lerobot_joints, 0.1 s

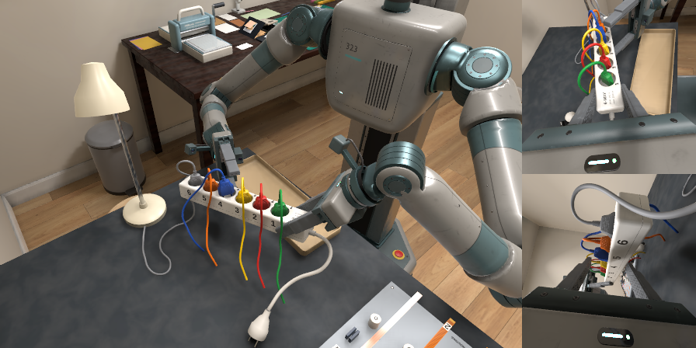R joints 20 44 -40 125 -103 7 62, 560 -57 143, 53 83 14, 7 13 -99, 83. L joints 51 38 -34 124 -100 89 -13, 554 99 146, 22 -61 -76, -97 -20 -12, 55. Torso joints 600. Camera 954 383 708, -55 -51 -66, -68 73 0
{"right_j1.pos": 19.9, "right_j2.pos": 44.4, "right_j3.pos": -39.9, "right_j4.pos": 125.3, "right_j5.pos": -102.7, "right_j6.pos": 7.4, "right_j7.pos": 62.5, "right_grip.pos": 65, "left_j1.pos": 51.4, "left_j2.pos": 37.9, "left_j3.pos": -34.4, "left_j4.pos": 124.2, "left_j5.pos": -100.5, "left_j6.pos": 88.9, "left_j7.pos": -13.0, "left_grip.pos": 43, "t1.pos": 600.3}

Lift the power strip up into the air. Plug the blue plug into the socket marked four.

{"right_j1.pos": 21.0, "right_j2.pos": 42.0, "right_j3.pos": -39.1, "right_j4.pos": 123.7, "right_j5.pos": -103.5, "right_j6.pos": 9.5, "right_j7.pos": 63.1, "right_grip.pos": 65, "left_j1.pos": 50.9, "left_j2.pos": 38.1, "left_j3.pos": -33.8, "left_j4.pos": 124.5, "left_j5.pos": -100.4, "left_j6.pos": 88.1, "left_j7.pos": -13.2, "left_grip.pos": 35, "t1.pos": 600.3}
